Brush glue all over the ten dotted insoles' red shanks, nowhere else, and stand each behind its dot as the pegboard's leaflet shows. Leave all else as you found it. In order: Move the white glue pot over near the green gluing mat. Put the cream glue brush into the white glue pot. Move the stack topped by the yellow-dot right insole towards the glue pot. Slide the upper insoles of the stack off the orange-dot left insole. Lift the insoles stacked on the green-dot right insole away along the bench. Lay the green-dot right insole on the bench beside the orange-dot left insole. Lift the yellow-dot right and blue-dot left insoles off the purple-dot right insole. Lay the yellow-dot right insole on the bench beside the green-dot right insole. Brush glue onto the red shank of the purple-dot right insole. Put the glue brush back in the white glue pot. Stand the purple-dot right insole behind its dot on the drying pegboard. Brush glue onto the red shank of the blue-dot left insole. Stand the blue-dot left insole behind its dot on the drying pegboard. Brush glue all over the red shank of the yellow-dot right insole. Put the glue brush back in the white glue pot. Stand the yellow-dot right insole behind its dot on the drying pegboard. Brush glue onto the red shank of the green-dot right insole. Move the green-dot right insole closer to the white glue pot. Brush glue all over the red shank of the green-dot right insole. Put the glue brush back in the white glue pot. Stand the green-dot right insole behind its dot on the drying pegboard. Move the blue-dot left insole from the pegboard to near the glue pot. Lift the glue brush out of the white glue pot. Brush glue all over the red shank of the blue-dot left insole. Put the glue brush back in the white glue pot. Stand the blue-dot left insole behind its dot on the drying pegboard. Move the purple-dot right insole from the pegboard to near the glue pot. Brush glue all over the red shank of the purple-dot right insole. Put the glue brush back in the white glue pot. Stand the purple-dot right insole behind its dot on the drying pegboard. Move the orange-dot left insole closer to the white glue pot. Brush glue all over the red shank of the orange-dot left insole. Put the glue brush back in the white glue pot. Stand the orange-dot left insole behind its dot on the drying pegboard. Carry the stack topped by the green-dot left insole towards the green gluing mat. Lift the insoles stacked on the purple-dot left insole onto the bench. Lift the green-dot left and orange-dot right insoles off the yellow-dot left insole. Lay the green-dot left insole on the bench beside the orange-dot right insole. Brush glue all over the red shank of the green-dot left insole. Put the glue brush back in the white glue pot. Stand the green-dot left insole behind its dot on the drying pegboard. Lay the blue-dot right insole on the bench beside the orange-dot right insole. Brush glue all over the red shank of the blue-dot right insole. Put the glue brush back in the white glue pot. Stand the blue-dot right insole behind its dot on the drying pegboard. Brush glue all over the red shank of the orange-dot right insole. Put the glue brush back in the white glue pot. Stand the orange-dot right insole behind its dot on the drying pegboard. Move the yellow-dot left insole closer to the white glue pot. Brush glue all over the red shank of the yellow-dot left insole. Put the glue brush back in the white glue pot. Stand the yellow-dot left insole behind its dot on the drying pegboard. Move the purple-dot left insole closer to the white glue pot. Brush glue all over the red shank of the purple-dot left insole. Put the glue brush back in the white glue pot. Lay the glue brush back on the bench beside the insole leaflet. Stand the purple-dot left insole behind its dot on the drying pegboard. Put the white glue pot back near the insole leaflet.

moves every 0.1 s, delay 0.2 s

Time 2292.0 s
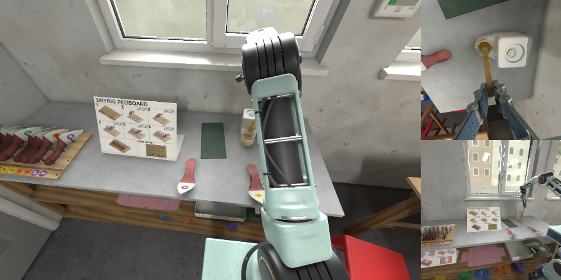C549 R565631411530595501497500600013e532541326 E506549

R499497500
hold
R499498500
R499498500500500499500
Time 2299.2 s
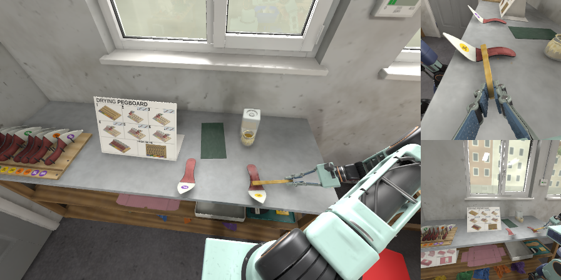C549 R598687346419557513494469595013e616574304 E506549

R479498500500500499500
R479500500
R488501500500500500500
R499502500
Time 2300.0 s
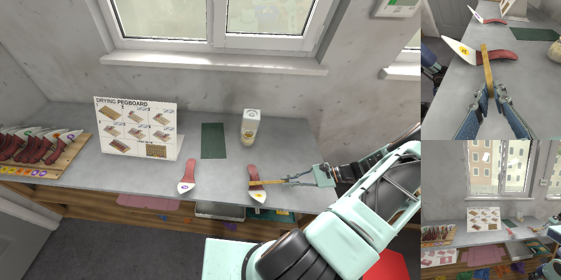C549 R593687346420558513494469595013e615571304 E506549

R503498500
R487497499
R478498499
R479500499
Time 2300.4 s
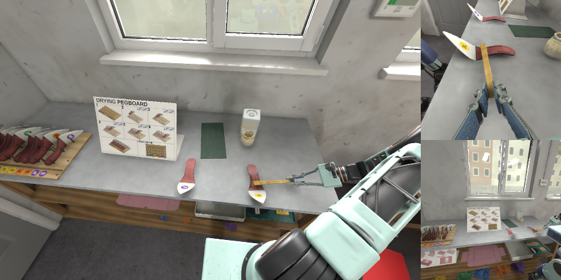C549 R597686346420559514494469595013e615573304 E506549

R488502500
R499502500500500500500
R510501500
R517500500500500499500
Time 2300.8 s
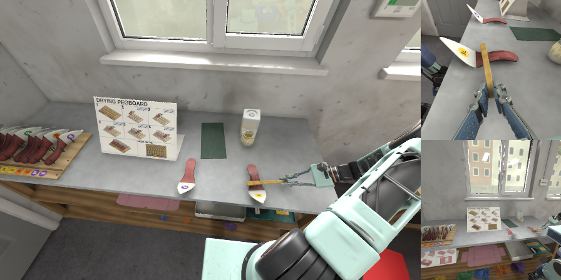C549 R591687346421559514494469595013e614569304 E506549

R520500501
R518500501
R503499500500501500500
R487497499
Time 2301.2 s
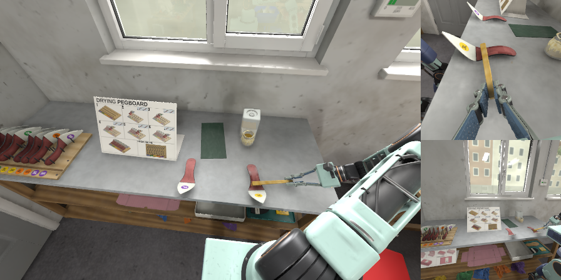C549 R597687346421560514493470595013e615571304 E506549

R479497499
R479500500
R488502500
R499502500500500499500
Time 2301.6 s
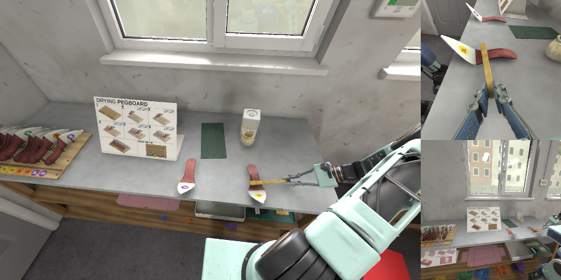C549 R594686346421560515494470595013e614569304 E506549

R510502500
R517501500
R521500501
R519499501500500499500
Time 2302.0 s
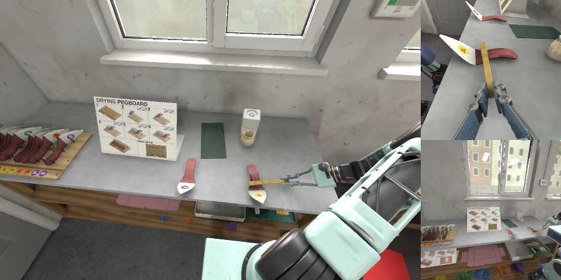C549 R592687346422561514494470595013e614568304 E506549

R502498500
R486497499
R478498499
R479500500
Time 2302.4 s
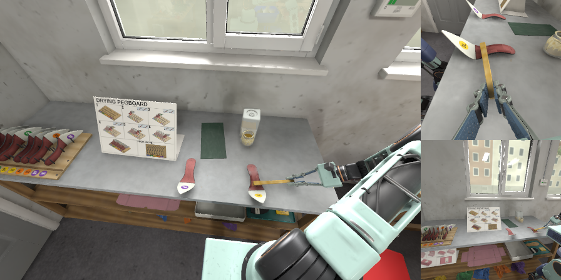C549 R597686346423562514494470595013e615570303 E506549

R488502500
R499502500500500500500
R510501500
R517500500
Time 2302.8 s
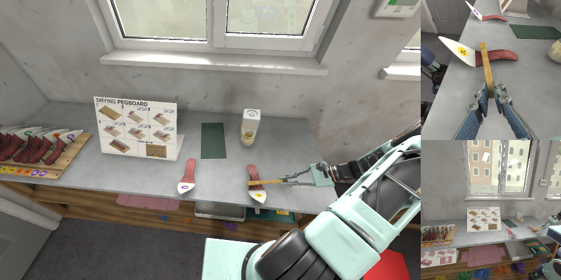C549 R591686346423562514494470595013e613567304 E506549

R519500500500501499500
R517500501
R511500501
hold
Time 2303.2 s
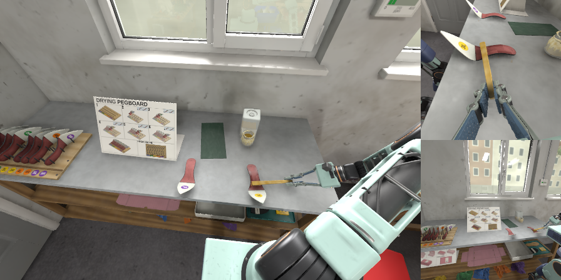C549 R597686346423562515494470595013e614569304 E506549

hold
hold
hold
R492498500
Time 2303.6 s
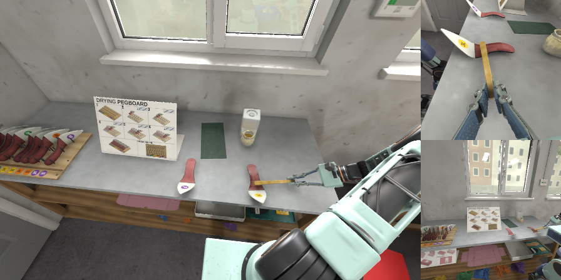C549 R599687346423562515494470595013e615570303 E506549

R484497499
R479498499
R480500500
R488502500
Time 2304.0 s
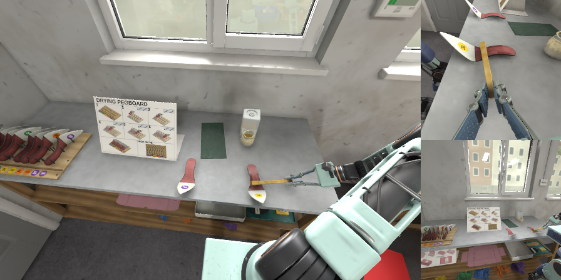C549 R595686346424563515494470595013e614568303 E506549

R499502500500500499500
R510501500
R518500500
R521500500
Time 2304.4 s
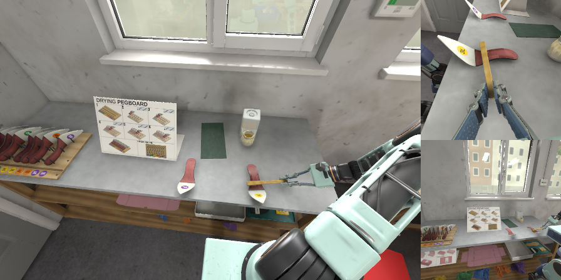C549 R591686346424563515494470595013e613566304 E506549

R518500501
R503499500
R486497499
R478498500500500499500
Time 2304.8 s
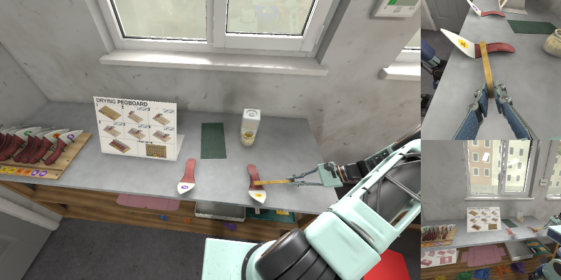C549 R599686346424563515494470595013e614569303 E506549

R479500500
R488502500
R499502500500500500500
R510501500
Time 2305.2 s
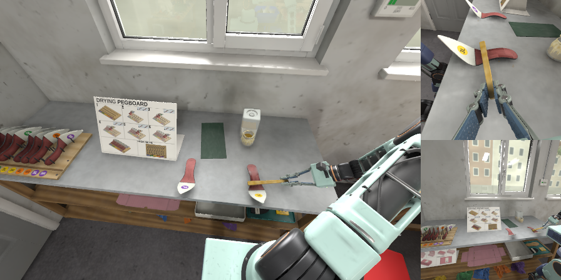C549 R591686346425564515494470595013e613565304 E506549

R518501500500500499500
R521500500
R518500501500501499500
R503498500
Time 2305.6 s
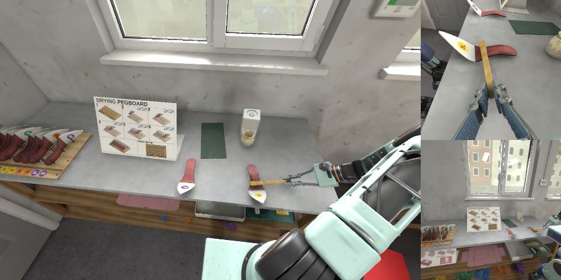C549 R596686346425564515493470595013e613566304 E506549

R486497499
R478498500
R479500500
R488502499
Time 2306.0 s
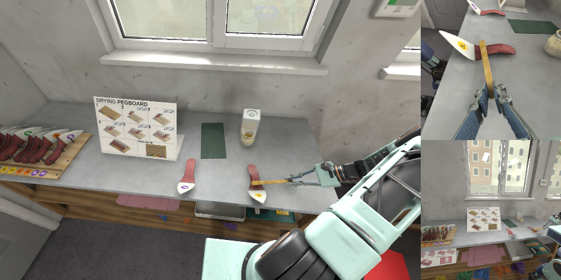C549 R595686346426565516494470595013e613565303 E506549

R499502500
R510501500500500500500
R517500500500500499500
R520500500
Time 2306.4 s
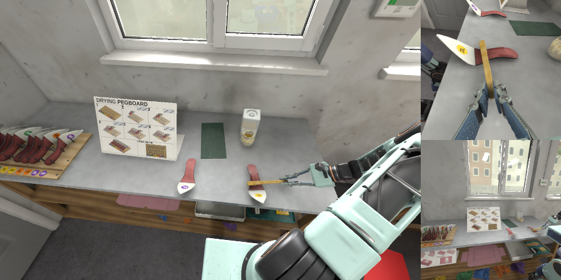C549 R591686346426565516494470595013e612564304 E506549

R518500501
R503498501
R487496500
R478498499
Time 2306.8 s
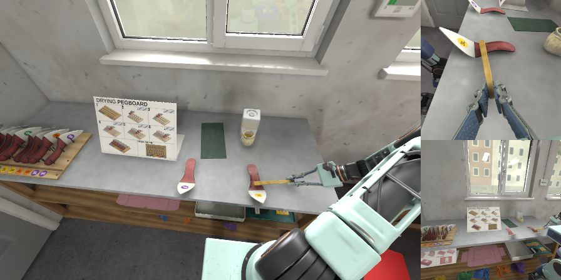C549 R599686346426566516494470595013e613566303 E506549

R479501499
R488502500500500500500
R499502500501500499500
R510501500
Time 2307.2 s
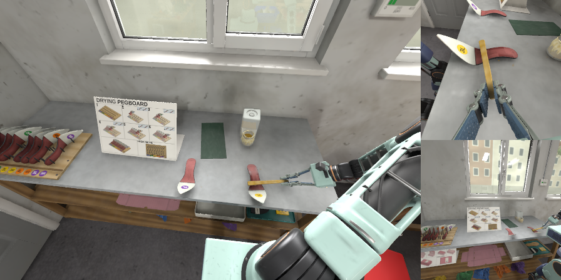C549 R591686345427566516494470595013e612563304 E506549

R518500500
R521500500499501500500
R518500501
R503499500500500499500
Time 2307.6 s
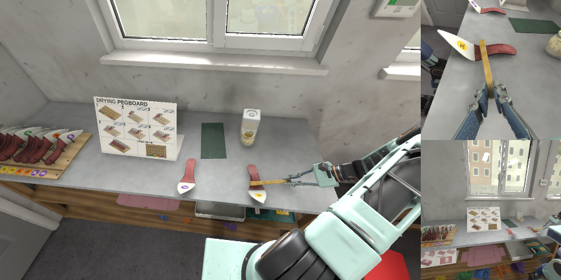C549 R596686346427566517494469595013e613564303 E506549

R486497499
R478498500
R479500500
R488502500
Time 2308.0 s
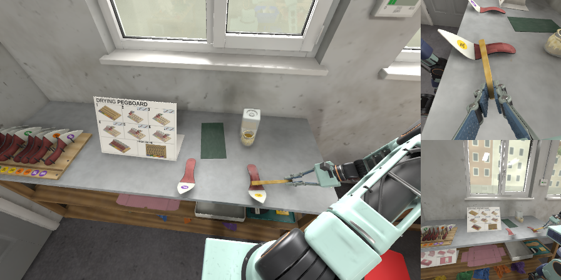C549 R595685346428567517494469595013e613563303 E506549

R499502500
R510501500
R518500500500501499500
R521500500
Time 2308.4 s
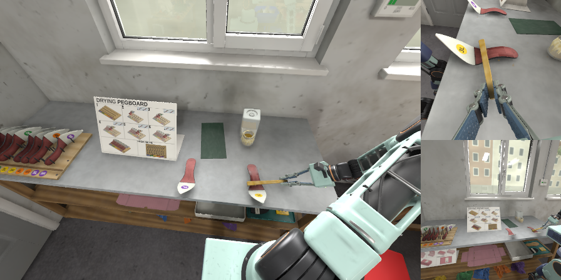C549 R591686345428567516493470595013e611562304 E506549

R518500500
R503498500
R487497500
R478498500500500499500
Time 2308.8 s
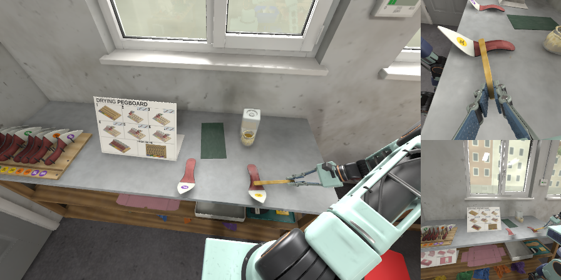C549 R599686346428568517494470595013e613564303 E506549

R479500499
R488502500
R499502500500500500500
R510501500
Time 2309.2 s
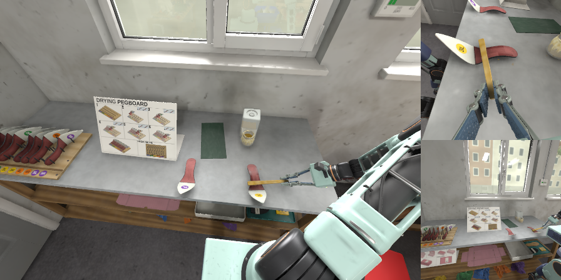C549 R591686345429568517494470595013e611560303 E506549

R518500500
R520501499500500499500
R518500501499500499500
R506492517491501499500
